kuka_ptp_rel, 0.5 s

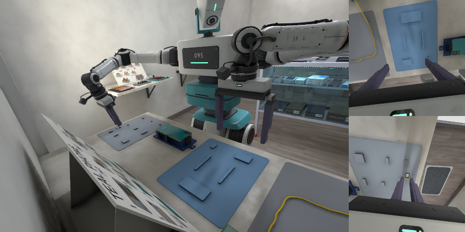R joints 100 48 -112 81 108 -90 32, 462 -323 31, -27 2 -96, -5 -100 0, 20. L joints 114 71 -104 126 102 -93 53, 352 298 122, 0 0 -100, -1 -100 0, 128. Torso joints 343. Base. Camera 798 489 393, -63 -67 -40, -70 71 -10

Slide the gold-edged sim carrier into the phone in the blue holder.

R: PTP_REL {A1 -0.64, A2 -0.04, A3 -0.15, A4 0.38, A5 -0.46, A6 0.29, A7 -0.44}
